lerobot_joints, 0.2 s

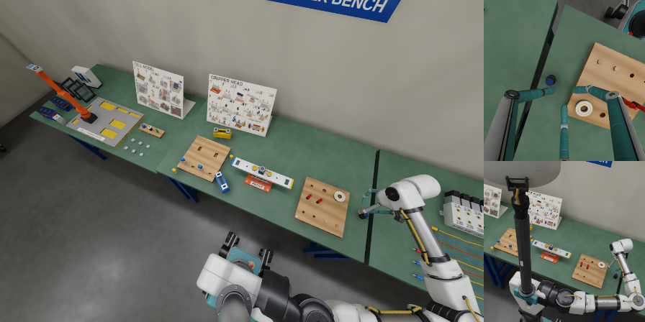R joints 93 72 -79 109 93 -98 -45, 536 -429 112, 0 1 -100, 14 99 1, 41, tips 0 -27 199, 23 13 199, -23 13 199. Torso joints 285. Base. Camera 115 16 971, 43 20 -88, 41 -91 -1
{"j1.pos": 93.0, "j2.pos": 72.4, "j3.pos": -79.0, "j4.pos": 109.3, "j5.pos": 92.5, "j6.pos": -98.3, "j7.pos": -44.6, "grip.pos": 23, "thumb_x.pos": 0.0, "thumb_y.pos": -26.8, "thumb_z.pos": 199.2, "index_x.pos": 22.9, "index_y.pos": 13.3, "index_z.pos": 199.4, "middle_x.pos": -23.2, "middle_y.pos": 13.1, "middle_z.pos": 199.3, "t1.pos": 284.6, "forward.pos": 0.0, "left.pos": 0.0, "turn_left.pos": 0.0}

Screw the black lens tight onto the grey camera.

{"j1.pos": 90.4, "j2.pos": 74.1, "j3.pos": -79.7, "j4.pos": 106.4, "j5.pos": 90.2, "j6.pos": -95.8, "j7.pos": -56.5, "grip.pos": 23, "thumb_x.pos": 0.0, "thumb_y.pos": -27.0, "thumb_z.pos": 199.2, "index_x.pos": 22.8, "index_y.pos": 13.3, "index_z.pos": 199.5, "middle_x.pos": -23.6, "middle_y.pos": 13.2, "middle_z.pos": 199.4, "t1.pos": 284.7, "forward.pos": 0.1, "left.pos": 0.0, "turn_left.pos": 0.0}
